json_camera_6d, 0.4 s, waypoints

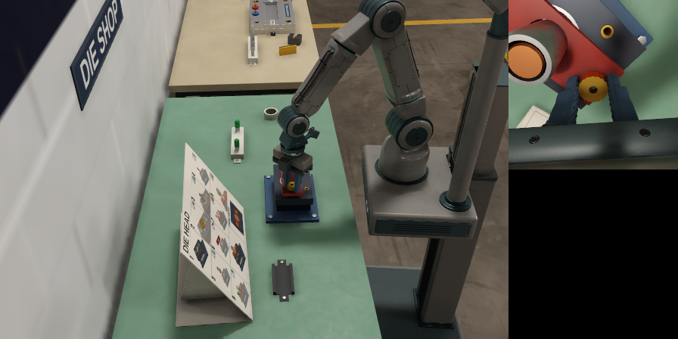R 112 46 1636, 3 79 62, 74 40 -54, 29. Base. Camera 1155, -3 -79 -62
{"arm": {"position": [0.112, 0.046, 1.636], "rotation": [0.674, -0.471, 0.570, 0.738, 0.400, -0.543], "gripper": 0.029}, "base": [0.000, 0.000, 0.000]}

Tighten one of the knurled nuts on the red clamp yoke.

{"arm": {"position": [0.111, 0.045, 1.635], "rotation": [0.991, 0.059, -0.118, -0.129, 0.616, -0.777], "gripper": 0.000}, "base": [0.000, 0.000, 0.000]}
